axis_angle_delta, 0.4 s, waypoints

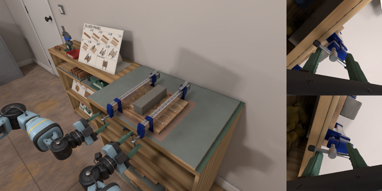R 662 -98 43, 100 1 0, -1 58 81, 53. L 655 103 42, 100 0 0, 0 60 80, 53. Base. Camera 387 -444 612, 56 56 -61, 67 -74 -6

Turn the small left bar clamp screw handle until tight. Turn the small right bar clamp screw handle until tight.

right position: 0.0 0.0 0.0; rotation: 1.00 0.01 0.00 55.3; gripper: 5.3
left position: 0.0 -0.2 0.0; rotation: 1.00 0.01 -0.01 55.8; gripper: 5.3
base: 0.0 0.0 0.0
